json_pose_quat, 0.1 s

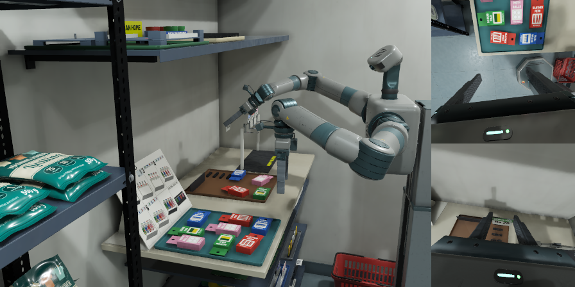R 795 -281 307, 76 -6 -64, -9 -100 0, 59. L 443 460 267, 0 0 -100, 0 -100 0, 128. Base. Camera 333 1854 788, 23 -94 -26, -97 -24 -2
{"right": {"position": [0.795, -0.281, 0.307], "rotation": [0.017, 0.905, -0.040, 0.423], "gripper": 0.059}, "left": {"position": [0.443, 0.460, 0.267], "rotation": [0.001, 1.000, 0.001, -0.001], "gripper": 0.128}, "base": [0.000, 0.000, 0.000]}

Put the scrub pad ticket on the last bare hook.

{"right": {"position": [0.770, -0.335, 0.341], "gripper": 0.057}}
